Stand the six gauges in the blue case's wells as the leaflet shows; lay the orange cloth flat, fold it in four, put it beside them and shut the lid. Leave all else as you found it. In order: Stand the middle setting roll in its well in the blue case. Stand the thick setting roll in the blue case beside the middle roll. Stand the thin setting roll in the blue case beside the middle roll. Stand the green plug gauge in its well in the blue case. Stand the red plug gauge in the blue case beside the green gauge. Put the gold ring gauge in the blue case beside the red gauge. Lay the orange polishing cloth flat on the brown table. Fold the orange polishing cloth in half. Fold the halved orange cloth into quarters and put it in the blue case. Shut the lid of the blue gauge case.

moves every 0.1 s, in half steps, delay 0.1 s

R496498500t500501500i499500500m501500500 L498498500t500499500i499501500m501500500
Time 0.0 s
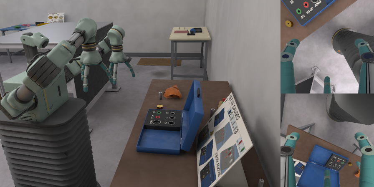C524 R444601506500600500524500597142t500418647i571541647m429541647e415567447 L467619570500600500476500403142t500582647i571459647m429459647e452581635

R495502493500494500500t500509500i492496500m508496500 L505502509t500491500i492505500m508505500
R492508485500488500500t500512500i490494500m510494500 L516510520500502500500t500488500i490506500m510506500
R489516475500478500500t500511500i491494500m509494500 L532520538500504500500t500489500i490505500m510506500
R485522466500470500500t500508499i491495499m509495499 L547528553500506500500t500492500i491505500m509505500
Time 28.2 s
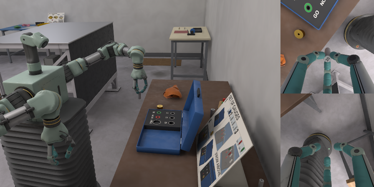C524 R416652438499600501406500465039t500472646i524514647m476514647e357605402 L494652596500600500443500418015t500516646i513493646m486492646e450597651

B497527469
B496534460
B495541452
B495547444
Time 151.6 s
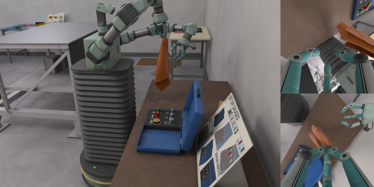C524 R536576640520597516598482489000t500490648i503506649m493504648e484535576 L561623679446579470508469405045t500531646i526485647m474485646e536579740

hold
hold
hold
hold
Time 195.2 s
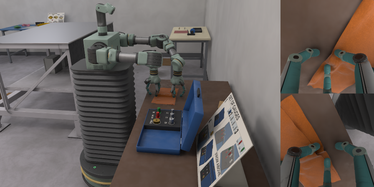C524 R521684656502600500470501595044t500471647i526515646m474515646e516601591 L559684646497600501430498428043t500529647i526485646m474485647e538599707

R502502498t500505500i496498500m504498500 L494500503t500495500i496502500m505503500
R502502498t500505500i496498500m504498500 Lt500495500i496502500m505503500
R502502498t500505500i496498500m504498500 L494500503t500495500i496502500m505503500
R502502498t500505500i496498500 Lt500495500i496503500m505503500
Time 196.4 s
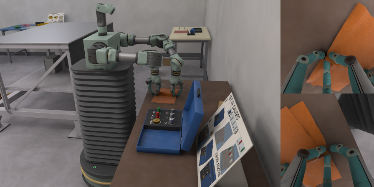C524 R523684655502600500470501595014t500488647i514508647m485509647e516601590 L557684647497600500430498428011t500512648i512493647m488492648e538598709

Rt500505500i495497500m504497500 L494502501t500498499i496503500m506505499
R502502498t500505500i495497500m504497500 Li496503500m501503499
R500502500t500504500i495497500m504498500 L496502504i495502500
Rt500505500i495497499m505497500 Li495503500
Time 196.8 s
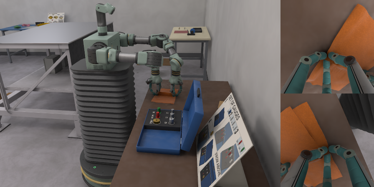C524 R524684655502600500470501595006t500493647i510506648m488507647e516601590 L557684647497600500430498428008t500512648i509495647m489492648e538598709

Rt500500499i494496499m505497500 Li494503499m501502499
R500502500t500500499i493496499m504498499 L496500502i494503499
R500492500t500508496i490494494m509495495 L496490502i493504499
R500480498t500516492i483490488m516491489 L494476501t500495498i493504496m507504497
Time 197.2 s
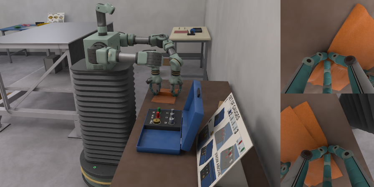C524 R524684656502600500470501595004t500491647i508505648m490505648e516601590 L557684647497600500430498428006t500512647i506497648m488493647e538598709

R502458498t500520489i478487483m522488484 L494456501t500488495i485508490m515508492
R502444498t500519489i481488485 L494444501t500483491i479511483m522512486
R500444500e498460496 L492446501t500484491i478511483m523512485
R500456500e498466496 L494456501
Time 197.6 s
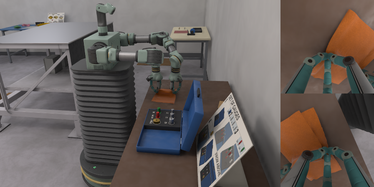C524 R524676655502600500470501595000t500494647i505505646m490506647e516595589 L556676647497600500430498428001t500508646i505499647m489495647e539593711

R500474500 L496472502
hold
L498496500
hold
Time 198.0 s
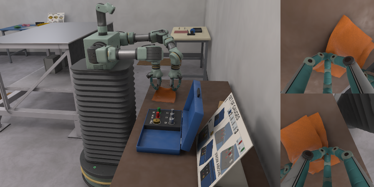C524 R525673655502600500470501595000t500494647i505505646m490506647e516592589 L556673647497600500430498428001t500508646i505499647m489495647e539590711

hold
R495482493500494498500 L494482501500494502500
R491464487500488496500 L491466505500486502500
R488440477501478494500 L487442507502474504500
R483426472499468492500 L483428510501464506500
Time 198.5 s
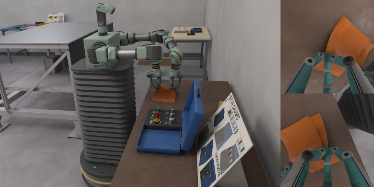C524 R524671654502600500467501594000t500494647i505505646m490506647e515590588 L555671647496600500433497426001t500508646i505499647m489495647e538589712

R483424470499462492500 L478422514501458506500
R483430472499458494500 L476428518499456506500
R485440474500456496500 L476440522499454506500
R486446476500454496500 L475446524500454504500
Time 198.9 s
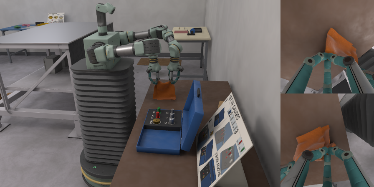C524 R522659649507600500449503586000t500494647i505505646m490506647e512580582 L552659650493600499451496413001t500508646i505499647m489495647e538582716

R488452477500454498500 L473454525502454504500
R488456479500456498500 L471456525500454502500
R488462481500456498500 L469462525500454502500
R488466481500454498500 L469466527500454502500
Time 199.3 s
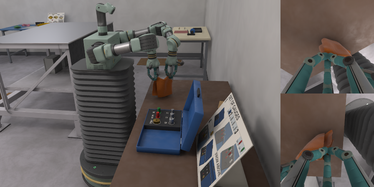C524 R520650645508600503427504568000t500494647i505505646m490506647e507572577 L548650653491600497478495403001t500508646i505499647m489495647e537577722

R490468483500454500500 L467468525500454502500
R492470483500454500500 L467470525500454502500
R494472485500454500500e480478480 L465472522500454500500
R494474485500454500500e480480480 L465474522500454500500
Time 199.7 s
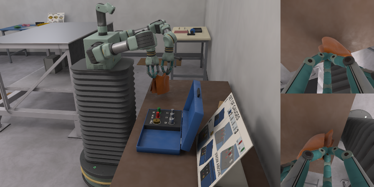C524 R519645642508600506411505546000t500494647i505504646m490506647e503568572 L543645658492599494506495400001t500508646i505499647m489495647e536575730

R493476487500454500500e482482482 L463476522500454500500
R495478487500454500500 L464478520500454502500
R497480490500454500500 L462480520500454502500
R497482490500454500500 L460482518502454502500
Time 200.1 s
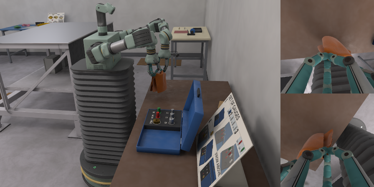C524 R518641639506600508402505519000t500494647i505504646m490506647e500565569 L537641661494599492533494406001t500508646i505499647m489494647e535573736

R499484490500454500500 L460484518502454500500
R499486492500454500500 L458484516500454500500
R499488492500454500500 L458486516500454500500
R499488494500458500500 L460488516500458500500
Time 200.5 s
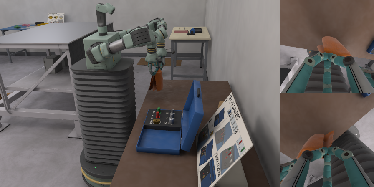C524 R518638638504600509400505492000t500494647i505504646m490506647e498563566 L530638664496599491558495418001t500508646i505499647m490494647e534572740

R499490494500466500500 L466490513500466500500
R500492496500476498500 L477494510500476500500
R498496498500486500500 L485496504500486500500
hold
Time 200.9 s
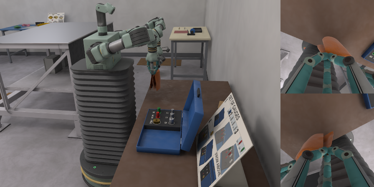C524 R518637637502599510405505470000t500494647i505504646m490506647e497563565 L525637667498599490574495433001t500508646i506499647m490494647e533572742

R498498500500498500500
hold
hold
hold
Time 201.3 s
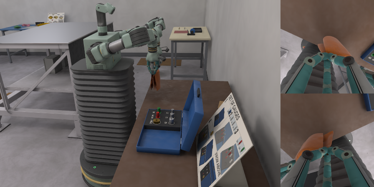C524 R518637636502599510406505467000t500494647i505504646m490506647e497563565 L524637667498599490576495435001t500508646i506499647m490494647e533572742

hold
hold
hold
hold
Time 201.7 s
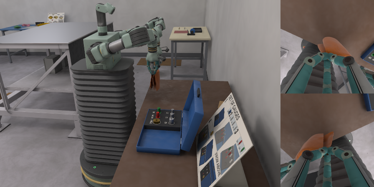C524 R518637636502599510406505467000t500494647i505504646m490506647e497563565 L524637667498599490576495435001t500508646i506499647m490494647e533572742

hold
hold
hold
hold
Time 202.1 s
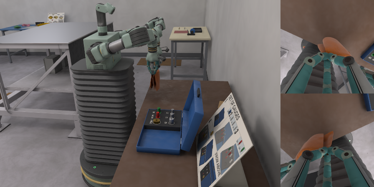C524 R518637636502599510406505467000t500494647i505504646m490506647e497563565 L524637667498599490576495435001t500508646i506499647m490494647e533572742

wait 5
B502495492
B506487478
R498498496 B511477460
B515468446
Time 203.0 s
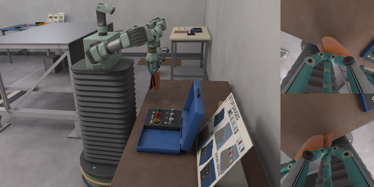C524 R517636631502600509404505471000t500494647i505504646m490506647e495563561 L525637661498599489573494432001t500508646i506499647m490494647e536572737

B518461435
B519457430
B518457429
B517461434
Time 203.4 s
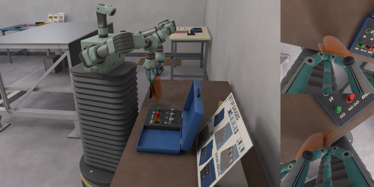C524 R513637595504599510401505490000t500494647i505504646m490506647e478563535 L525637623496599491559495419001t500508646i506499647m490494647e549572700

B515467443
B512475456
B507484473
hold
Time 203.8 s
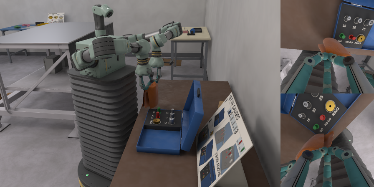C524 R503637569506599509400505505000t500494647i505504646m490506647e458562513 L519637595495600492546495411001t500508646i506499647m490494647e556571665

hold
hold
hold
hold
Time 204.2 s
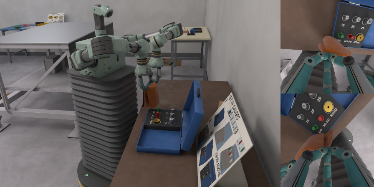C524 R502636570505600508400505505000t500494647i505504646m490506647e456562512 L519637596494599491546494411001t500508646i506499647m490494647e556572662

L497498494
hold
hold
hold
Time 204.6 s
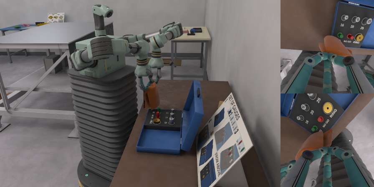C524 R502637569505599509400505505000t500494647i505504646m490506647e456563511 L519637595494599491546495411001t500508646i506499647m490494647e556572661

hold
hold
hold
hold
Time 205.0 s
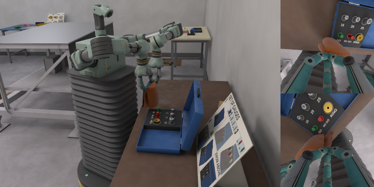C524 R502637569505599509400505505000t500494647i505504646m490506647e456563511 L519637595494599491546495411001t500508646i506499647m490494647e556572661

hold
hold
hold
hold
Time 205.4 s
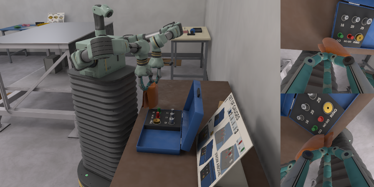C524 R502637569505599509400505505000t500494647i505504646m490506647e456563511 L519637595494599491546495411001t500508646i506499647m490494647e556572661

R488500485502498502500 L485500486502498502500
R476504465501494506500 L469504469501494506500
R458510437505488511500 L446508440503490510500
R445512416505484513500 L430512420505486513500
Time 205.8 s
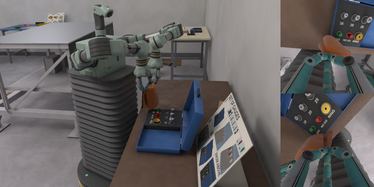C524 R499638564502600510400502502000t500494647i505504646m490506647e451564508 L515638591492599492548497413001t500508646i506499647m490494647e555573655

R434516400506484515500 L417516407506484515500
R431516394506482515500 L414516400506484517500
R429516392506482517500 L412516400506484517500
R431516394506480519500 L412516402506484517500
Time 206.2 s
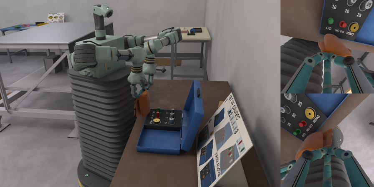C524 R489640548494599513400494493000t500494647i505504646m490506647e439567501 L503640576484599495555505417001t500508646i506499647m490494647e552577640

R431516396506480519500 L412516402506482517500
R433516396506480519500 L412516402506482519500
R433516394506480517500e441506488 L414516402504482517500
R433516394506480517500 L414518402504482517500
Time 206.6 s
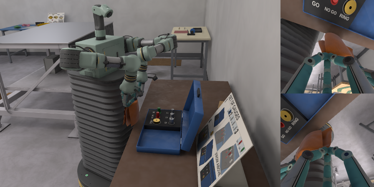C524 R477644529481597516403484481000t500494647i505504646m490506647e425570497 L487644558474597497563514423001t500508646i506499647m490494647e542583620

R431518394506480517500e457516491 L414520402504482517500
R434526398506480517500e463534488 L418526405504482517500
R447552414505484513500e477552486 L432552418503486512500
R465580432501486508500e495556487 L454578437501488506500
